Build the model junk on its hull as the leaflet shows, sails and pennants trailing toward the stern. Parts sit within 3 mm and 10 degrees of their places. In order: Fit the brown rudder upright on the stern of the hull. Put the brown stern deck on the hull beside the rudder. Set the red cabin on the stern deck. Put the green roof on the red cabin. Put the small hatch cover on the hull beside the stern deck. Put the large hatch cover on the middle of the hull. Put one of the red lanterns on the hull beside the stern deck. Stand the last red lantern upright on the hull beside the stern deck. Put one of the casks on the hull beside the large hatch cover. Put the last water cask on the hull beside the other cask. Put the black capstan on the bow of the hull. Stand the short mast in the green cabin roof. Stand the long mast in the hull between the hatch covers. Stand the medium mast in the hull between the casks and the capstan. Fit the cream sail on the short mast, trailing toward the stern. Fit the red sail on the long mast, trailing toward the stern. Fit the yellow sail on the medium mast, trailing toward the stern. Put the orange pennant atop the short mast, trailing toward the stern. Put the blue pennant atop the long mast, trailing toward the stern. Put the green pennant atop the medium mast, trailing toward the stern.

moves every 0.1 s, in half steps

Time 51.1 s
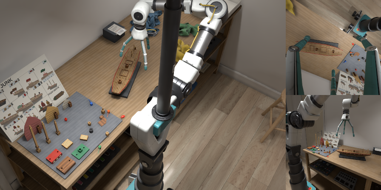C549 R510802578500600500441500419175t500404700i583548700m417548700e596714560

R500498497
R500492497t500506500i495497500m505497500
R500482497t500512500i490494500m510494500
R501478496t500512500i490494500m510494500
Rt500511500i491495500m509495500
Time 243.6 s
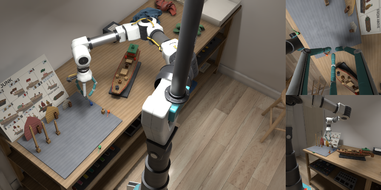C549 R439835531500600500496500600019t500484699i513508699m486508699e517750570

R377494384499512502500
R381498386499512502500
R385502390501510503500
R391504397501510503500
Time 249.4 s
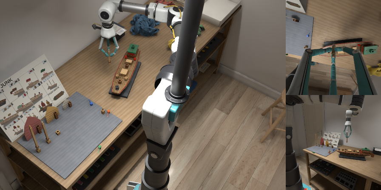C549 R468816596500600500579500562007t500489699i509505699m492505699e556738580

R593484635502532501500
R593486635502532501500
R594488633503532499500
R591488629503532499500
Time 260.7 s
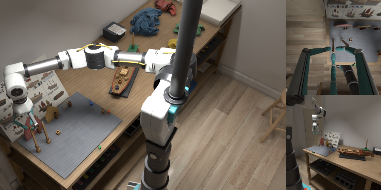C549 R383820469498600502591501541020t500483699i514508699m486508699e463743511

R502550496
R502534496
hold
hold
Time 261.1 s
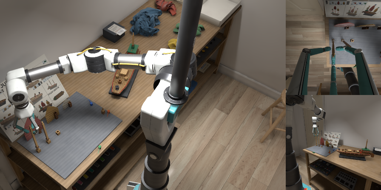C549 R383826469498600502591501541020t500483699i514508699m486508699e463747510

Rt500502500i498499500m502498500
Rt500504500i496498500m504497500
Ri496498500
Rt500504500i496498500m504498500
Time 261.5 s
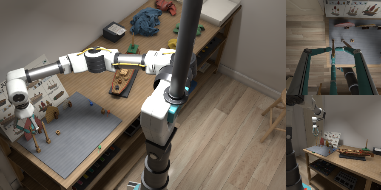C549 R383827469498600502591501541013t500487699i511507699m489506699e463747510

Rt500504500i496498500m504498500
Rt500504500i496498500m504498500
Rt500499500i499499500m501500500
Rt500504498i494496497m506497497
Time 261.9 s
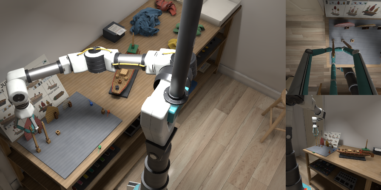C549 R383827469498600502591501541009t500488699i509506700m492505700e463747510

Rt500505498i493495497m507496497
Rt500506498
Rm505497498
Rt500504499i495496498m503498499
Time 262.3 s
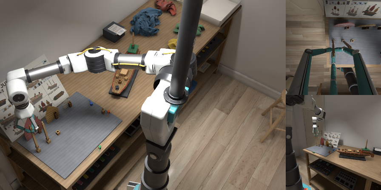C549 R383827469498600502591501541006t500489699i508505699m493504699e463747510

Ri496496498
hold
hold
R501472498m503498499
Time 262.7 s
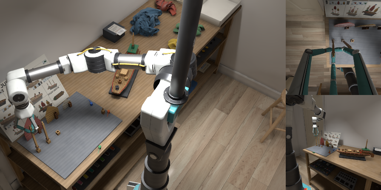C549 R383827469498600502591501541006t500489699i509505699m493504699e463747510

R502442496
R502402496
R504376497
R504358497
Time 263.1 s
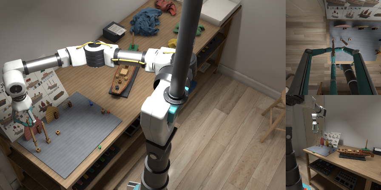C549 R383814469498600502591501541006t500489699i508505699m493504699e463740512

R504348497
R504338500
R512336508
R534354535500496500500
